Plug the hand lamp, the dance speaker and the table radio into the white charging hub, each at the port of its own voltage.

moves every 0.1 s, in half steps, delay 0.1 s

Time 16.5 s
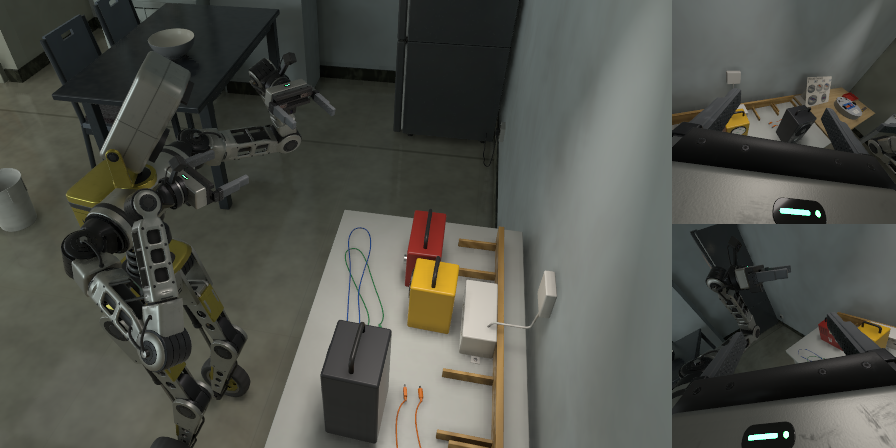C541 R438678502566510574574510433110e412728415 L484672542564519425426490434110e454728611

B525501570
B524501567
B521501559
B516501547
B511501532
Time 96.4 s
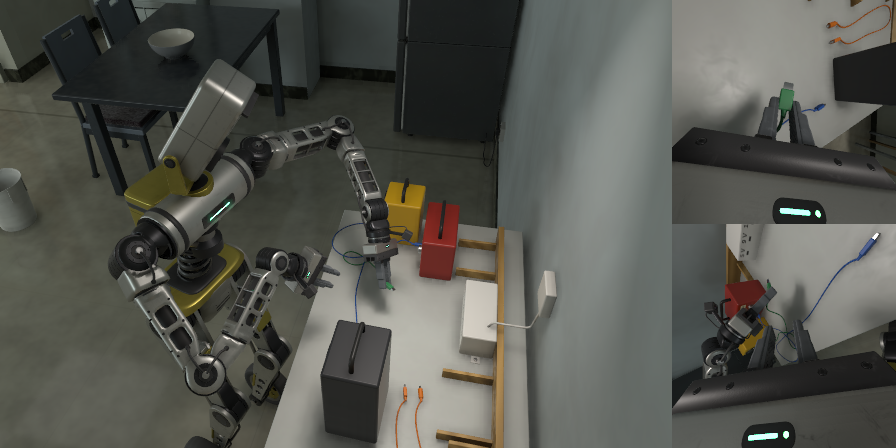C541 R492762491563569534450570449026e425754415 L529792509513580442443458430016e496723604

R499438416465494503500 L552520494514478491500
R506444411467494503500 L553520492514480491500
R509452408467494503500 L555520493514480491500
R512462402469492502500 L557522493515480489500
R510470400469492502500 L558522496515480489500
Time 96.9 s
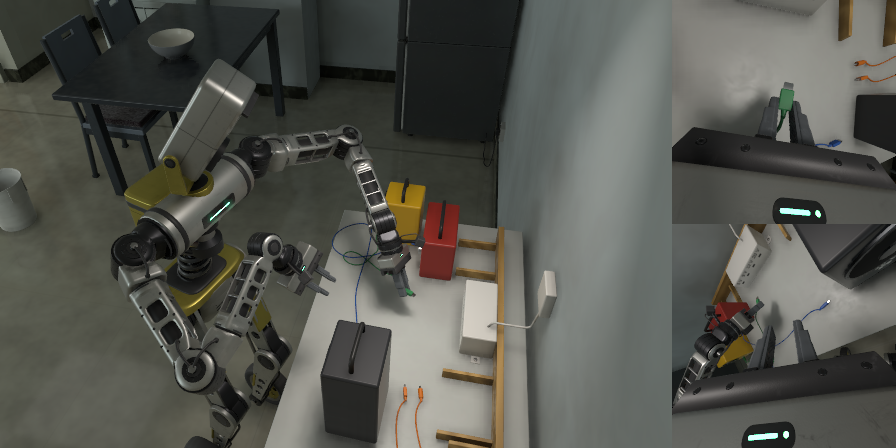C541 R491747469560578514452549427026e426736405 L543797507529585457455473415016e502726594

R507476397471492504500 L562520498515480487500
R500478398473490505500 L565518503513480486500
R497482397473490503500 L565514511513482486500e514506462
R490482398473490503500 L563508519513484486500
R484484401474490505500 L559506529511484486500
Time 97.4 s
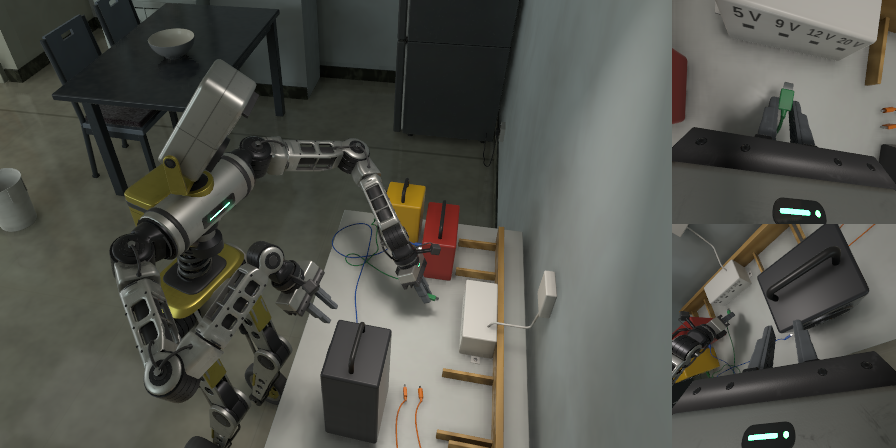C541 R492740441558582497458527413026e416726395 L560803508545585475469489406016e507730583

R478486406476492505500e442474474 L552508533509486487500
R476486418479492504500 L543512531508490489500
R474488429481492504500 L532518525506492491500
R475490444485494503500 L521524517504496493500
R478492457489496502500 L514524509
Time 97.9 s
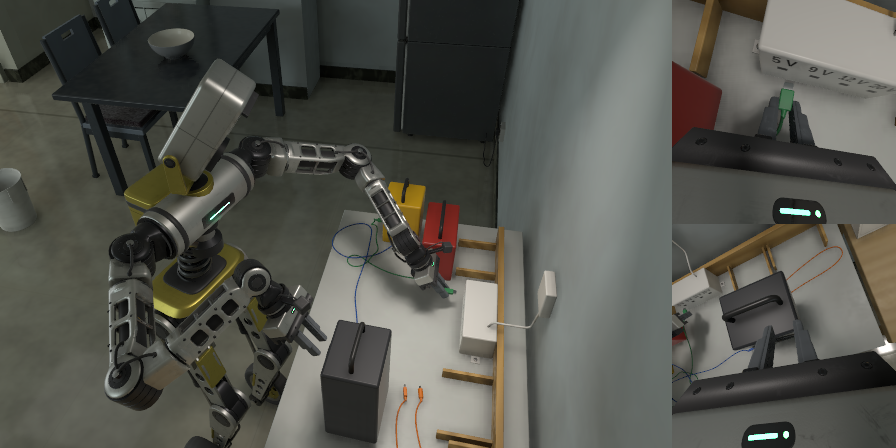C541 R486736418555582485465506406026e401720389 L573805515557582488480499402016e507732578

R485496472493496503500 L509518504
R494498489 L504508501500502500500
hold
R500500500
hold
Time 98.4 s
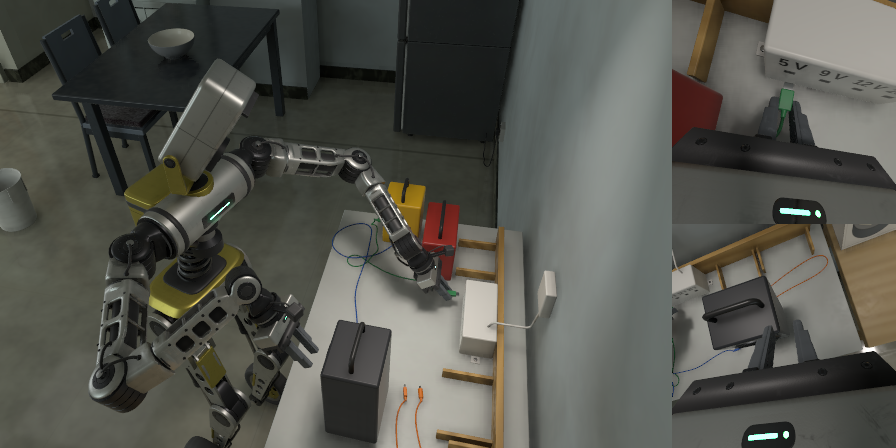C541 R483735411554582482468500405026e396719388 L575809516558581488479500402016e507734577

L504500501
L512502500
L516502499498502500500
L515500499
L511498498
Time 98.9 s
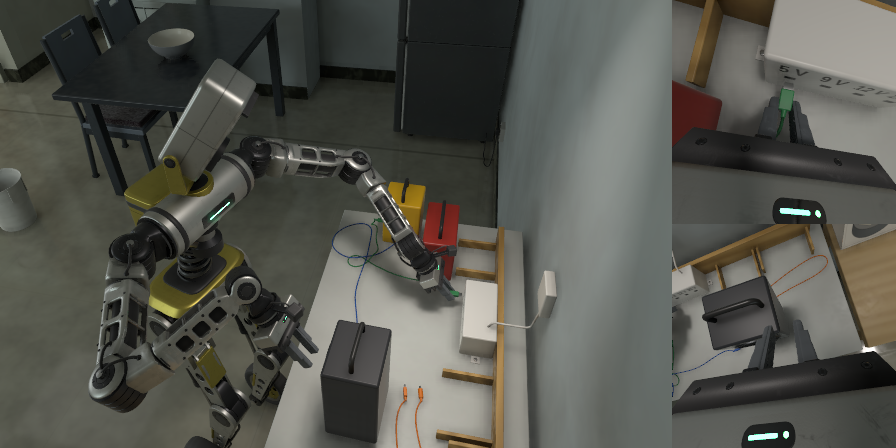C541 R483735411554582482468500405026e396719388 L578810516558581487478500402016e507734576

L509498498
L507500497
L506500499
L508498500
L511498498
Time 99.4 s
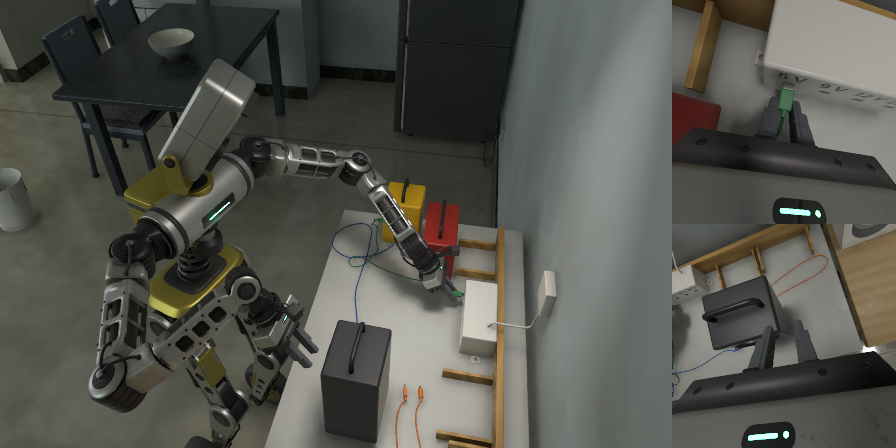C541 R483735411554582482468500405026e396719388 L579810516558581487478500402016e508734575

L513498497
L515496497
L517496497
L519496496500500498500
L519494496
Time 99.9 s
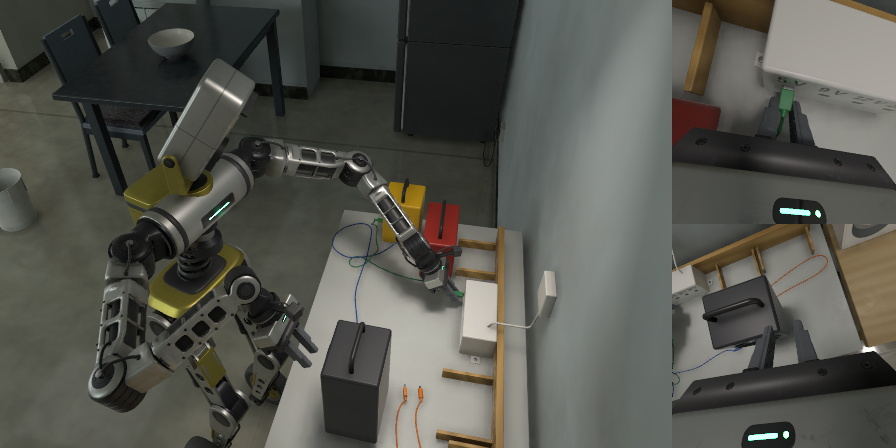C541 R483735411554582482468500405026e396719388 L581809516557581487478500402016e508734573

hold
hold
L504496499
L498498502
L496498501
hold
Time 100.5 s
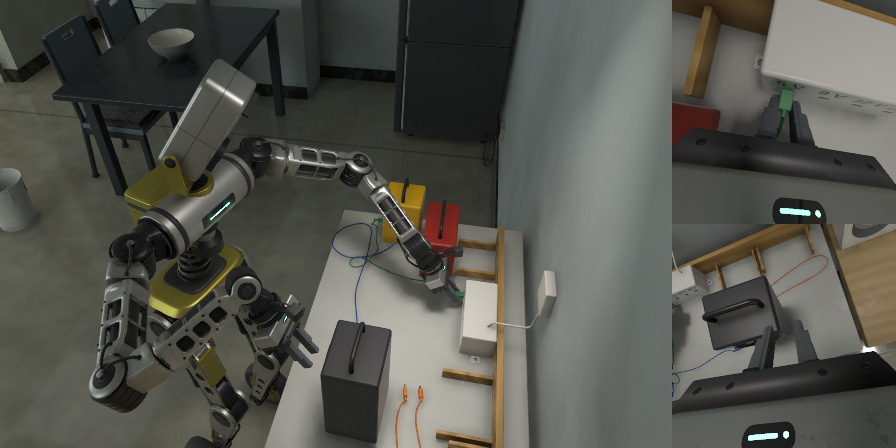C541 R483735411554582482468500405026e396719388 L581810516557581487478500402016e508734573

hold
L500498500
hold
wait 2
L498498502500500500512
hold
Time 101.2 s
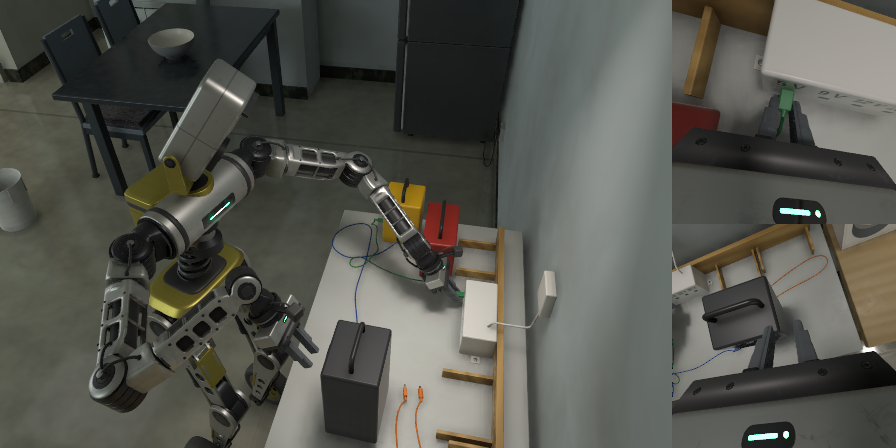C541 R483735411554582482468500405026e396719388 L581810516558581487478500402016e508734573

hold
hold
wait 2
L498498500
L496492501
L491484502
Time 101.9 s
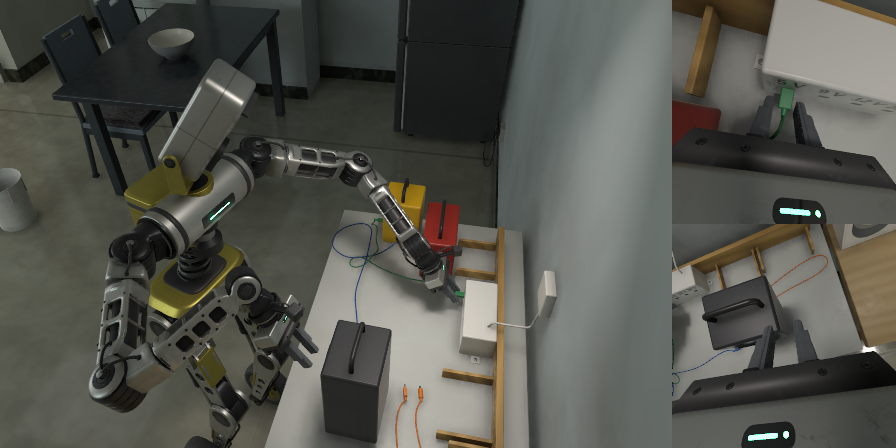C541 R483735411554582482468500405026e396719388 L581809516557581487478500402028e508734574

L489476504
L485468503
L483460505
R507500506498500500500 L481458502
R526504522496496497500 L486464499
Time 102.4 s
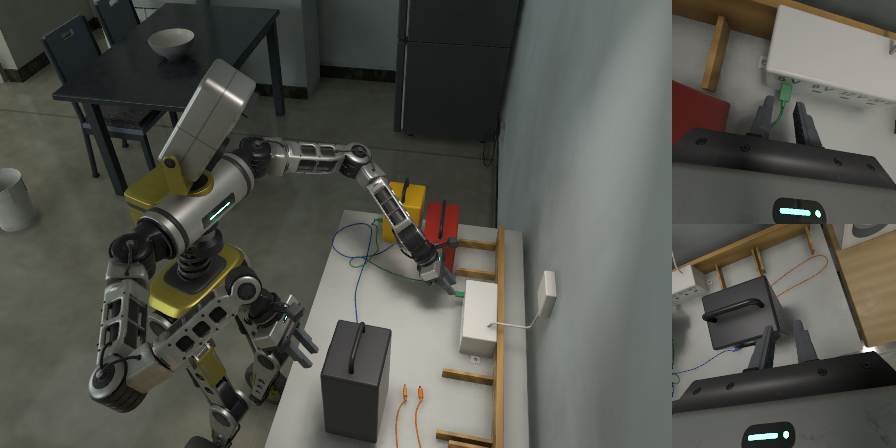C541 R483735411554582482468500405026e396719388 L577801517558581487478500402028e508731579

R541506539494490499500 L491472496498498502500
R541508549489482502500 L491472494
R532508553485474503500 L491466494498500502500
R521508555483470505500 L489460496499500504500
R513508556480470506500 L491458496499500504500
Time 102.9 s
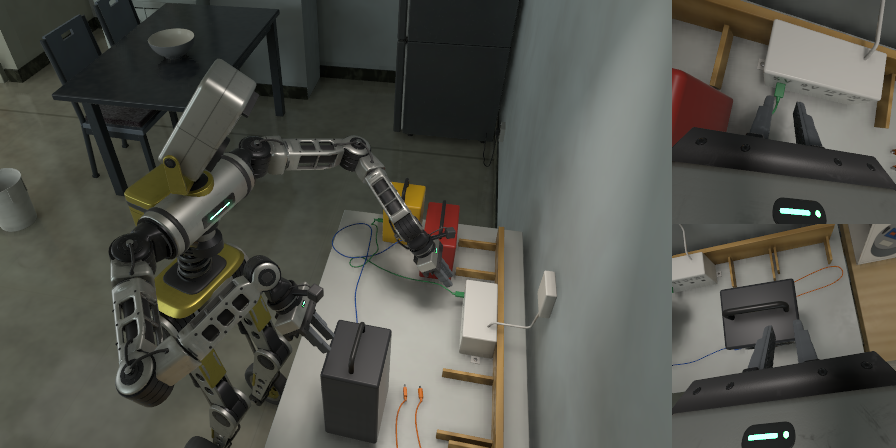C541 R492737423556581483483491402026e407720391 L574792516557581486479498402028e507727583

R509510557480470508500 L492454498498500502500
R504512558482468509500 L493452503498500502500
R501512557482468509500 L493450505
R496516558482470509500 L493450507500502502500e496474518
R494520560482470507500 L493450507e497474516
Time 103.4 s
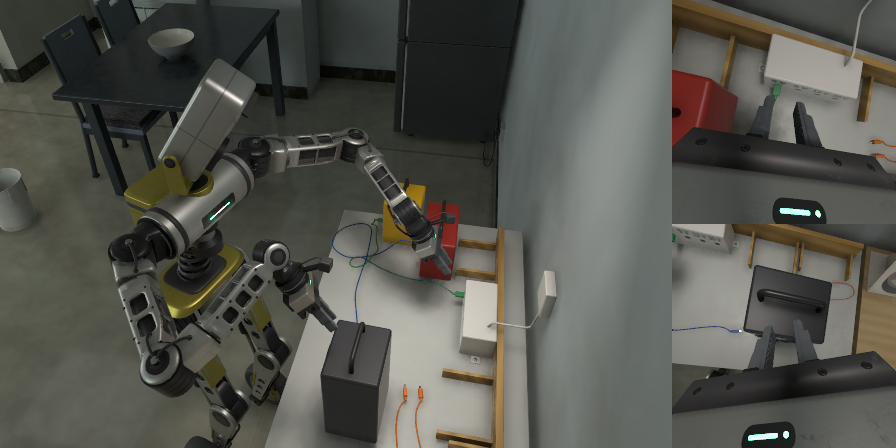C541 R493740438555582484513473405026e417719395 L572779516555582485479497402028e507723586

R490524557482470509500 L492452509498502502500e494476519
R489528555482468509500 L490452508498504502500e495484515
R487534554484468509500 L490452508500506502500e492486519
R487540554483470511500 L489450506500506500500e496484511
R485546552483470511500 L489450504502506500500e496480511
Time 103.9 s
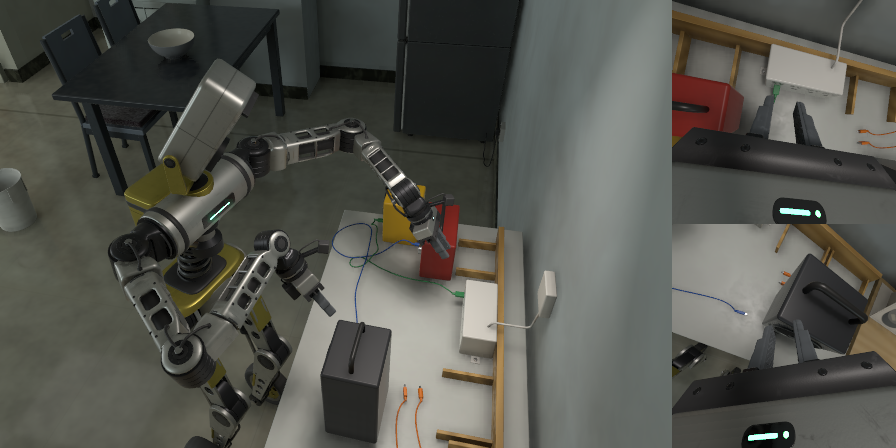C541 R491748453553584486541460418026e426719400 L569765518554582482475495403028e505717591

R484550548483468511500 L489450504502506500500
R485558544485468511500 L487452502500508500500
R487564542485470511500 L488452500500508498500
R490570537485470513500 L490452500502508498500
R496574532485468513500 L490456498502508500500
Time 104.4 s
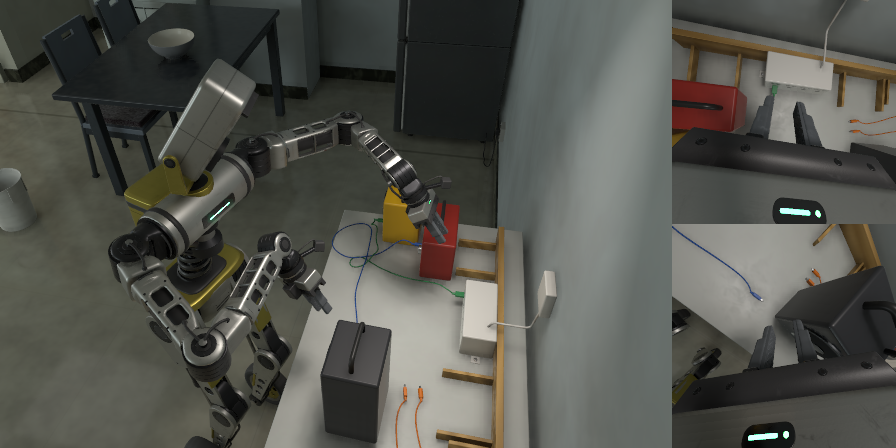C541 R487763466547587487567455440026e433723406 L566752519553582479468497405028e504713594

R501580525487468514500 L490458498502508500500
R511584518489468514500 L490462498502508498500
R518586512491468514500 L491464496502508498500
R523586507493468515500 L490470498502508498500
R525580499493470513500 L493472496500508498500
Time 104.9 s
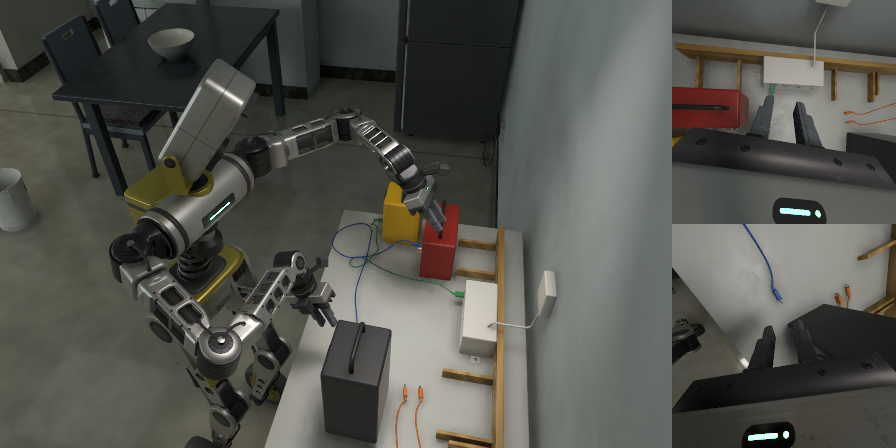C541 R489786471539592490586460469026e436730411 L563741518552582477461499408028e504710595

R526570495496474511500 L494476499500506500500
R524558493498478510500 L494478501502504500500
R522544492498482508500 L494480499
R515530495499488504500 L496486499500502498500
R507516497500494502500 L498494500
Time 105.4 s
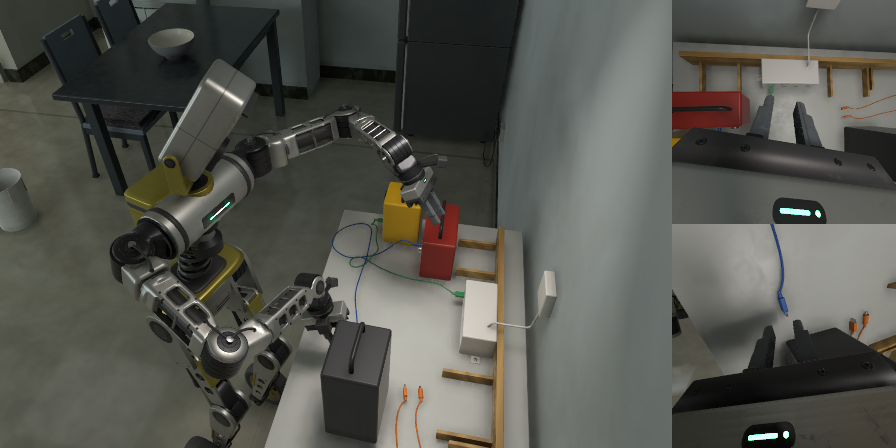C541 R495801470532595494594468488026e438734415 L561736518552582476458500409028e503708595

hold
hold
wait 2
R509520498
R515540497500498500500
R515548497500496500500
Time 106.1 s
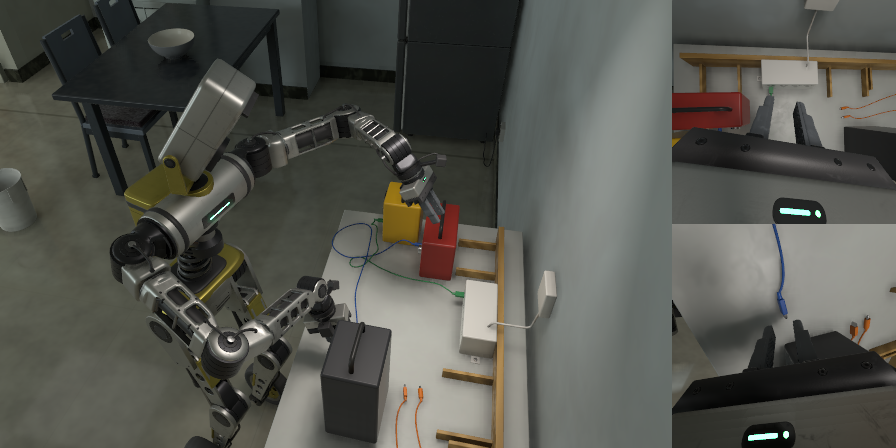C541 R497804469531595494595469491026e438736416 L561735518552582475457500410028e503708595

R515544499
R513538498
R509528498
R504514499
R502504500
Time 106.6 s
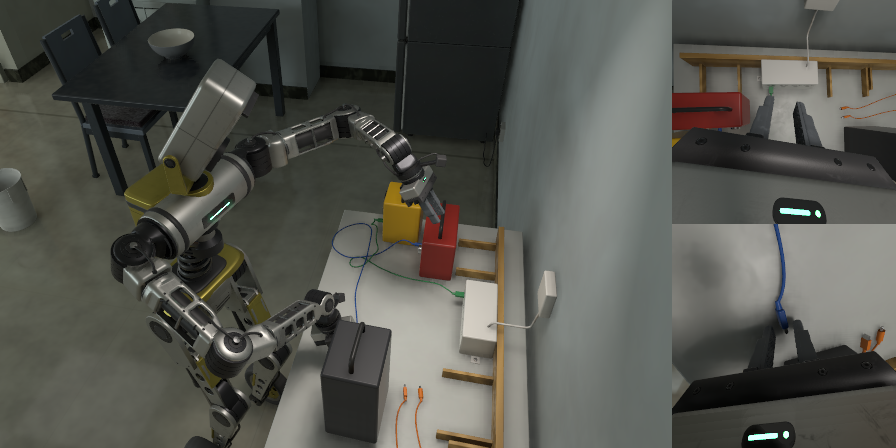C541 R500815469531595495595469492026e438741420 L561735518552582475457500410028e503708595

hold
hold
R500500500500500500474
hold
hold
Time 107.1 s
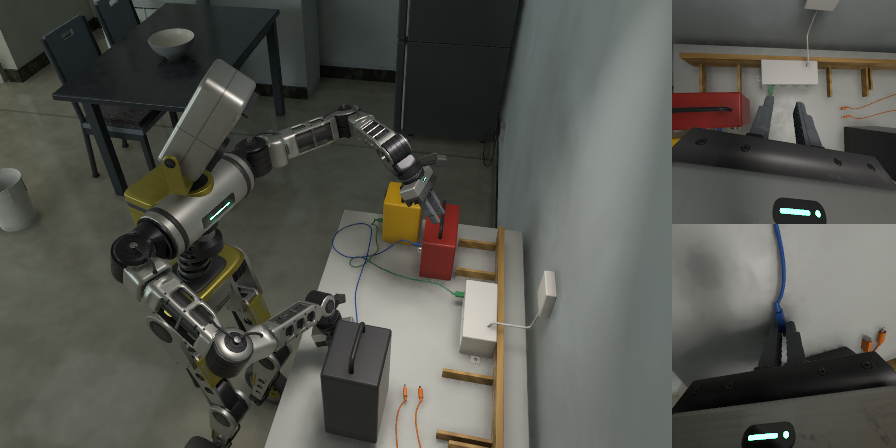C541 R501816469531595495595469493008e438741420 L561735518552582475457500410028e503708595

hold
hold
hold
R500492500 L500500500500500500504
R500484500
R500470500
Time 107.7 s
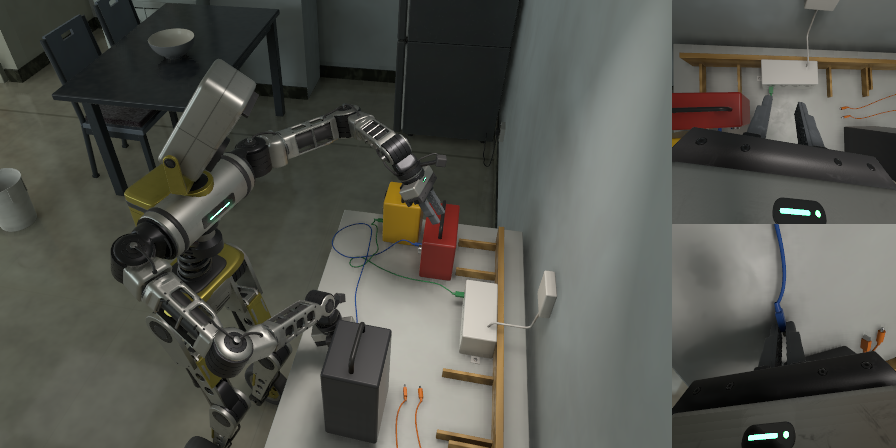C541 R501815469531595495595469493008e438741420 L561735518552582475457500410032e503708595

R502460502500498498500 L496500499500500502500
R505464515503490495500 L473504492497504505500
R508476530504480489500 L448510485492506511500
R503482537505476485500 L428520481489508514500
R491484535505476485500 L417530475487510516500
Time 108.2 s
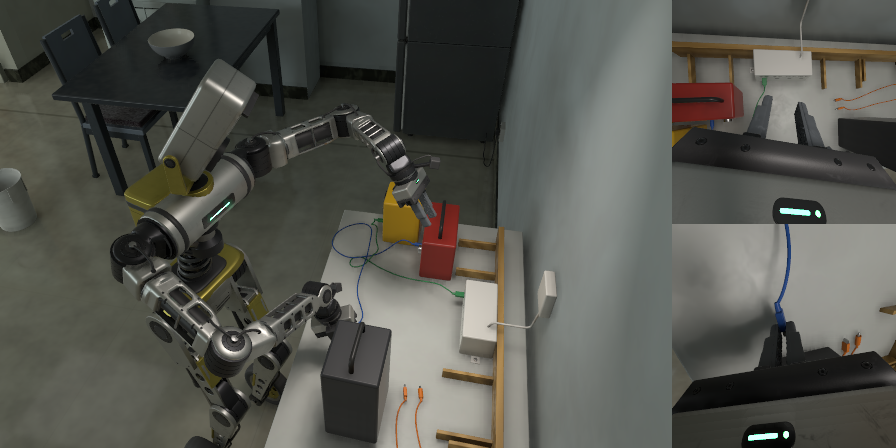C541 R502807473537593500593463501008e439737418 L554736516547583471455494411032e502708596

R482486529505476485500 L414542472484512517500
R478486526506474483500 L413552468482512519500
R483482523506476483500 L415556468481512521500e485512523
R492478521505476485500 L417558469480514518500e484508519
R500474518503476484500 L418560471480514516500e481516525
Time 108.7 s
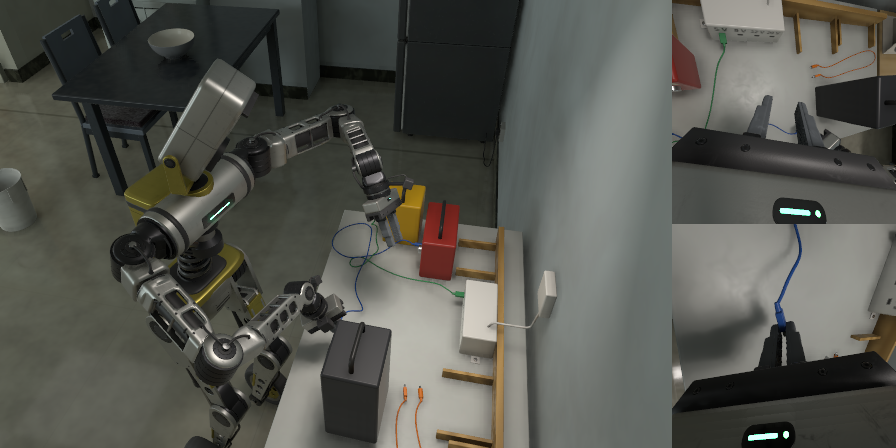C541 R498803480548587513585450518008e435737413 L533748509531584455449475418032e498712602

R507470518504476482500 L417562477478516516500
R505470515506478483500 L417562485478516516500
R500470510508478483500 L420564494478518516500
R496470507506476481500 L425564499478518516500
R494470507506476481500e481486476 L433562499479516514500
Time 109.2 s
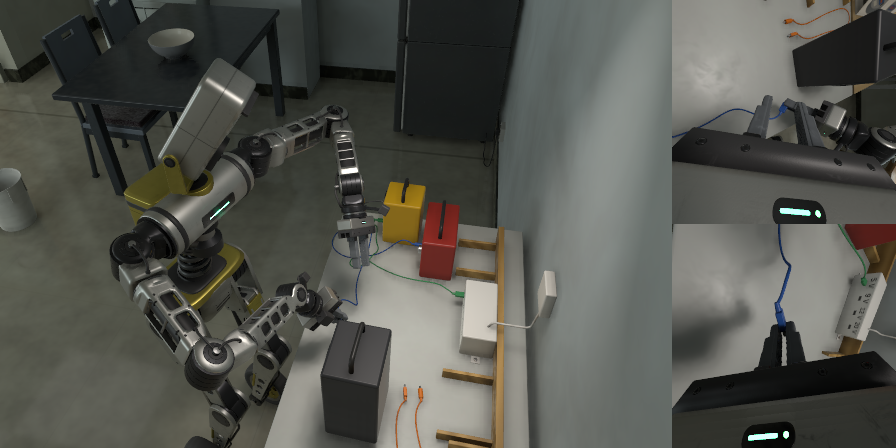C541 R498794484557576530569436533008e431735409 L509766503509575435443450435032e492716609

R499470506506478481500e484482478 L447556489482514511500
R505470503508480483500e485484483 L461548480484514509500
R512474502506484489500 L475538472486512507500
R514478503505490495500 L483528472491508506500
R510486502 L491514484495504503500
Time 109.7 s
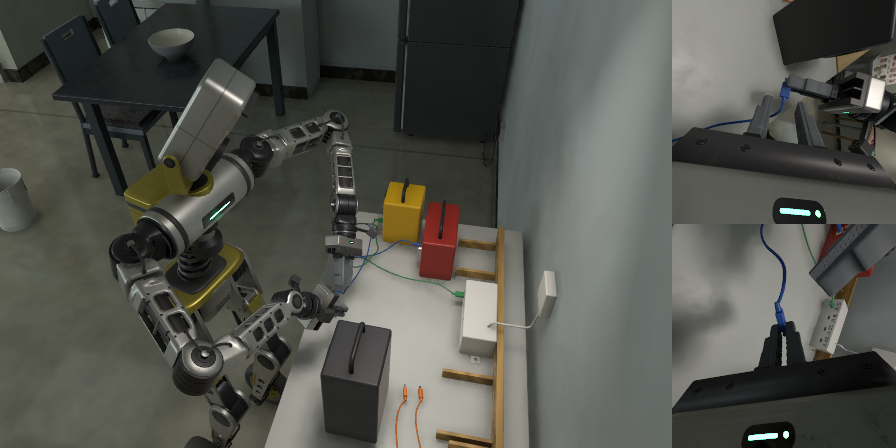C541 R499787485561566544553425540008e427731404 L498778499495565424441437450032e491721609

L499504496
hold
L500500500
hold
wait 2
L497510487
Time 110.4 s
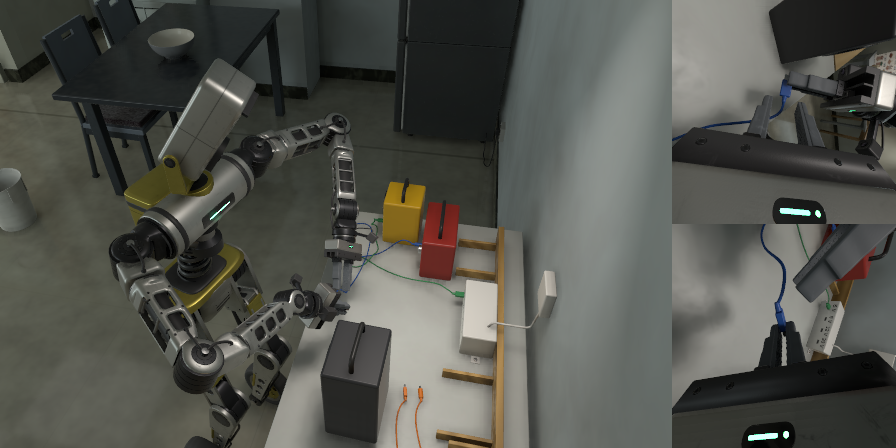C541 R500785486560566545552424540008e428729403 L497780497492563423441435452032e493723608

L495518473
L494524468e523518468
R500500500500500498500 L498522471
L497518475
L498516479
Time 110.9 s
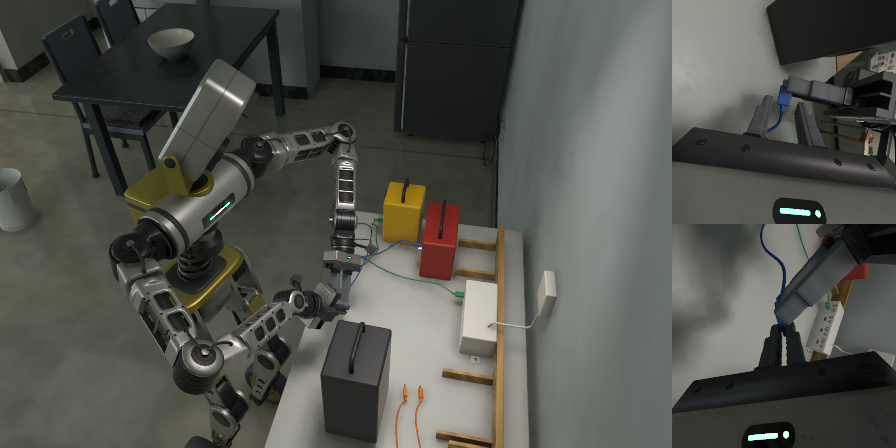C541 R500786486561565545551424540008e428729403 L496785491492563423441435453032e497726602

hold
L501502496
hold
hold
L500500500500500500468
hold
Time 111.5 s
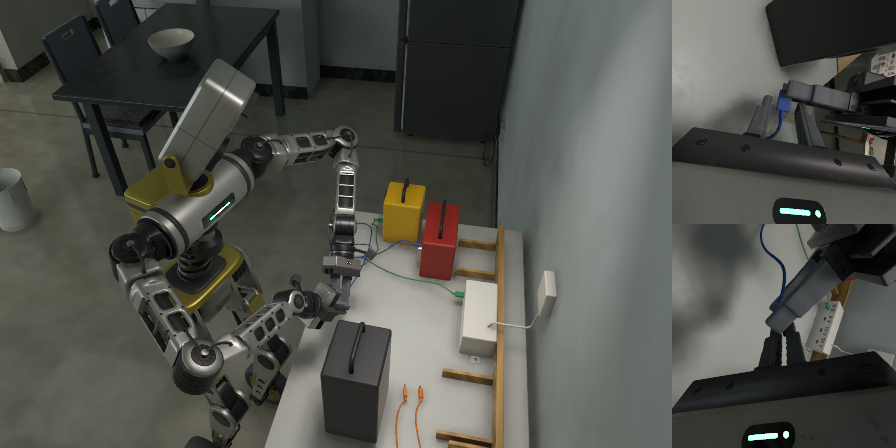C541 R500785486561565545551424540008e427730403 L495787488492563423441435452032e498729599

hold
hold
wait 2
R502500502500500500518
hold
hold
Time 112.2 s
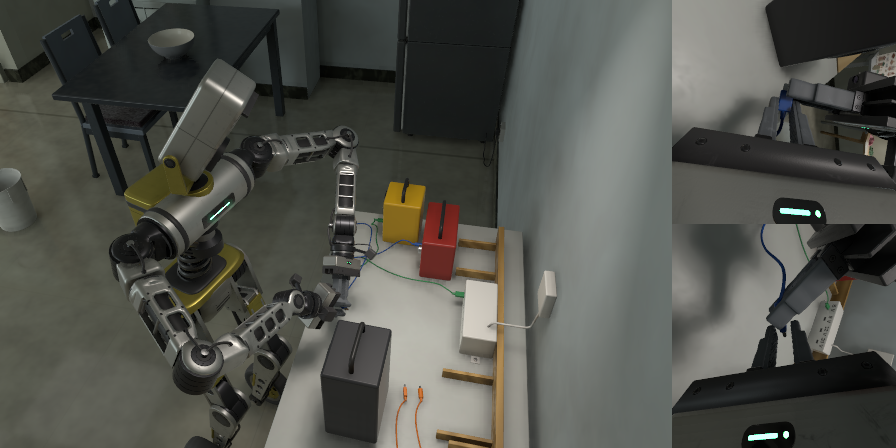C541 R500785486561565546551424540026e427729403 L495787488492563423441435453016e498729599

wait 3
R496498497
R493494494
R488486489
R480478486
R473472480
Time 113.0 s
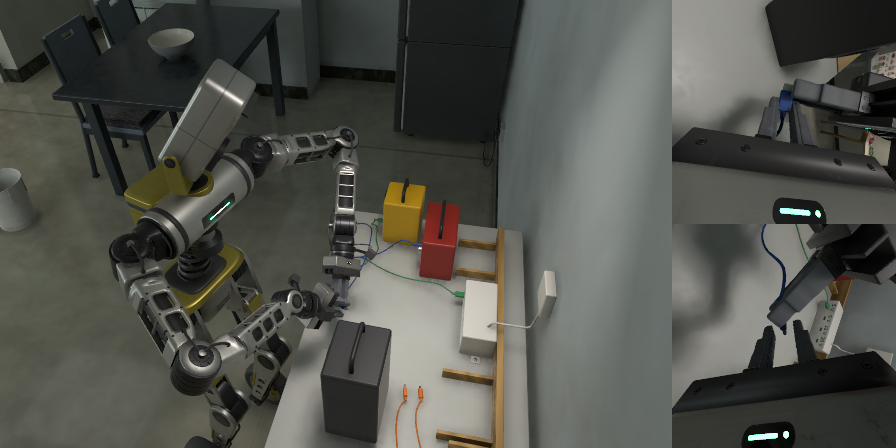C541 R499785485561565545551424540026e426728402 L495787488492563423441435453016e498729599

R468466477
R470466476501506504500 L508502502
R479470473505520513500 L522502502505496497500
R483474474511530518500e482482486 L535504501507492495500
R485472474512532519500 L541504500507492493500
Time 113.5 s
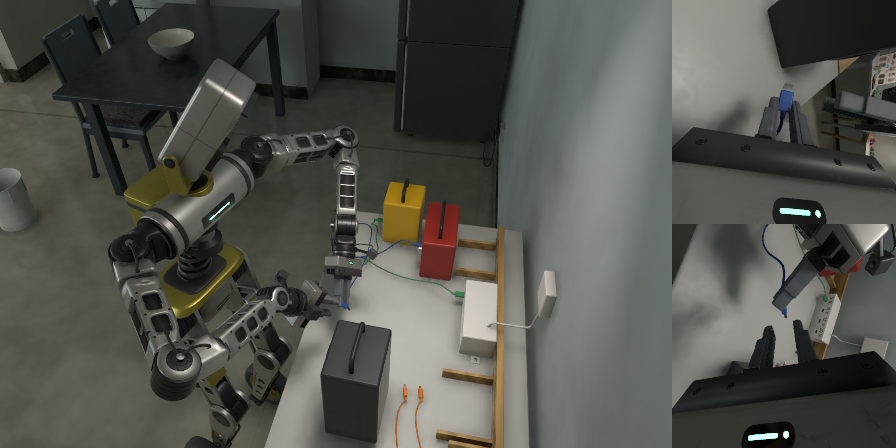C541 R491776478561567543557426535026e419723396 L497787489494564424441436451016e498728599

R485472472513532517500 L544504503509490494500
R485474472511534517500 L550504504512488492500
R486474471511534517500 L552504505512488492500
R486472471511534515500 L556504507512488492500
R488472469512534513500 L555504509512488492500
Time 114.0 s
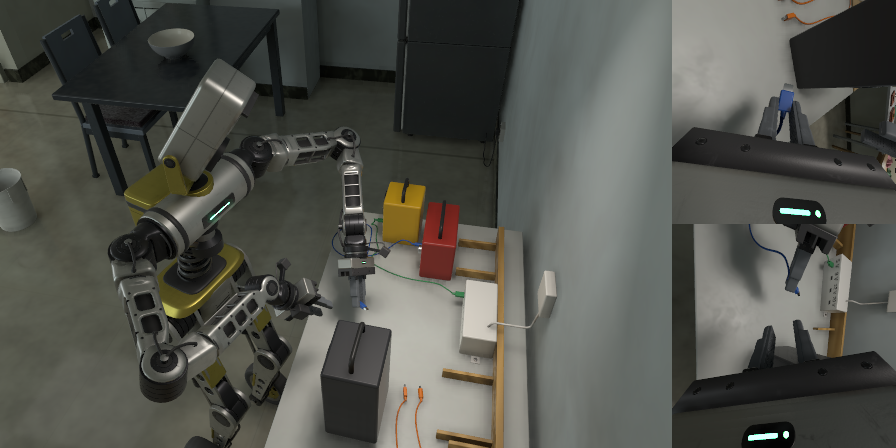C541 R487769472561572532574433510026e414720394 L508788489504570429442444441016e500728597

R490474469512534513500 L553504509512488492500
R491476465514534513500 L553506509512488492500
R491476465514534513500 L553508511512488492500
R493474464512536511500 L554508513512488492500e509494487
R495474464512536511500 L554510515512488492500e509494487
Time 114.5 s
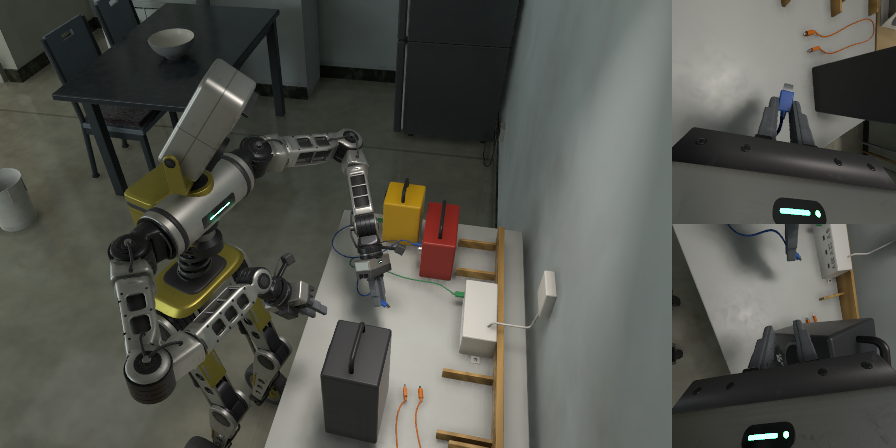C541 R484761462561577521579445474026e410717391 L524790492517578439446456428016e502728594

R497476465513536509500 L552512515512488492500e509496487
R497476463513536509500e489482496 L550514516510488492500
R497476463513534507500e485482495 L550514516510488492500
R498476461513536507500 L549516518512488492500
R496478460513536507500 L549516518511488494500
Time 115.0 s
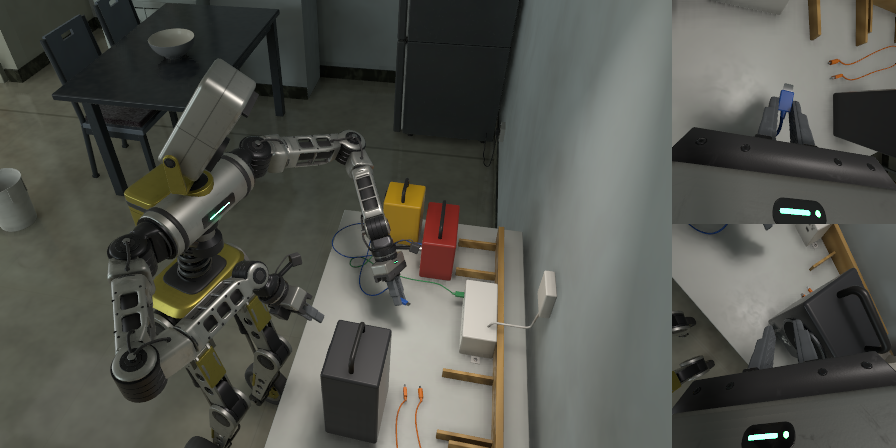C541 R483754452559580510569456443026e406713390 L539793496529581450452467419016e504727590

R496476460513536505500 L549516518509488494500
R496474460514536503500 L549512518510488492500
R495474462514536503500 L550512516512488492500
R494474462512536502500 L552510515511488494500
R494474462512536502500 L552506515511488494500
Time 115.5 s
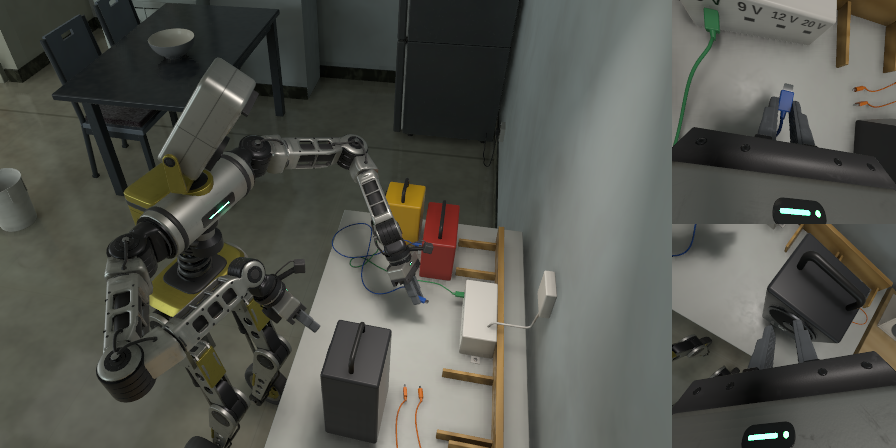C541 R482748442558582501547468418026e401711389 L552797501539584462460479411016e506729586

R494474462514536501500 L551504512509488494500
R492474462515536499500 L553506511510488492500
R490474461515536499500 L549510510509488494500
R491472463515536499500 L544514507509490494500
R491472463515536499500e482482498 L538520506509490494500
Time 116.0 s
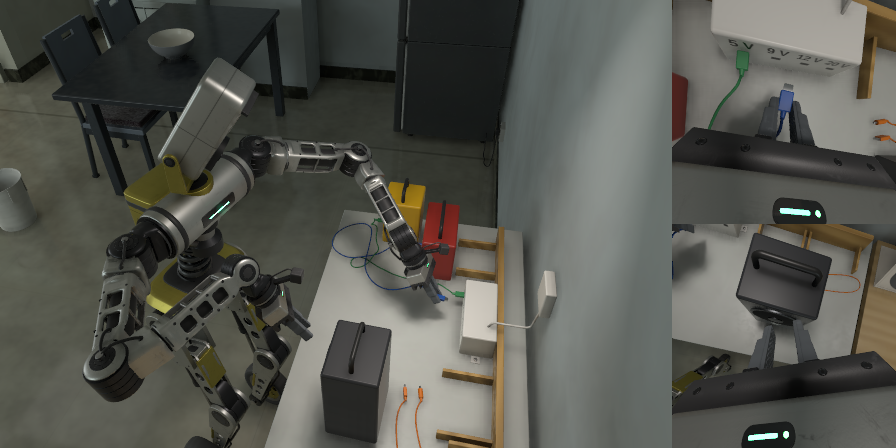C541 R480741432556582493519478404026e396708388 L565799504547584474468489406016e508730578

R490472461513536497500 L530526504507492495500
R490474461513536495500 L522526502507492495500
R490474461515536495500 L515524499507494495500
R490474461513532497500 L510524500505494495500
R491476465511528496500 L508520502505496497500
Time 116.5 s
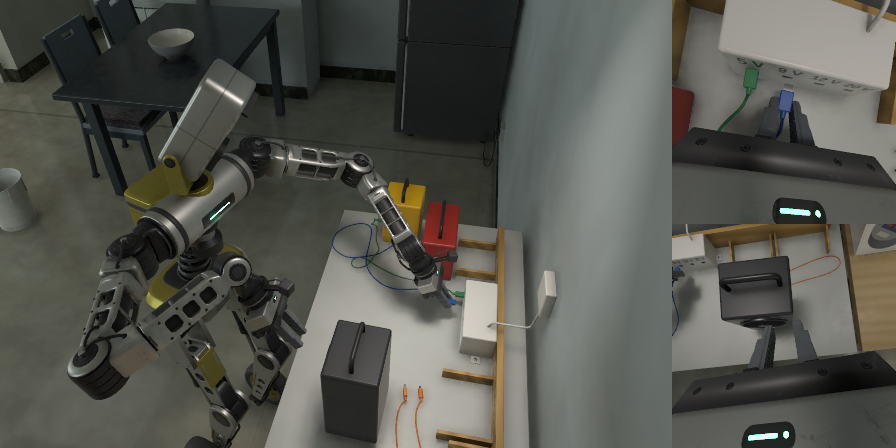C541 R477733421555582484482493402026e391706387 L573805505553584485476498403016e509734570

R493482474509520496500 L506514501502498498500
hold
hold
hold
R500500500
